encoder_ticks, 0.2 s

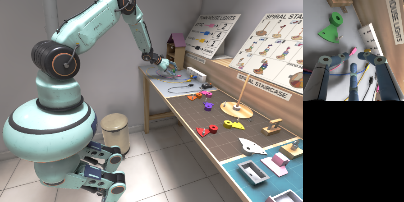R joints -36 44 95 62 -36 19, 604 323 42, 82 2 -58, 31 -86 41, 26, tips 0 -21 146, 18 10 147, -18 11 147. Torso joints 210. Base. Camera 131 -600 391, 27 82 -51, 95 -30 1
1641,2544,3126,2753,1643,2266,26,0,-21,146,18,10,147,-18,11,147,210,0,0,2048

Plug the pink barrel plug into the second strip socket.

1651,2560,3089,2766,1659,2241,25,0,-21,146,18,10,146,-18,11,147,210,0,0,2048
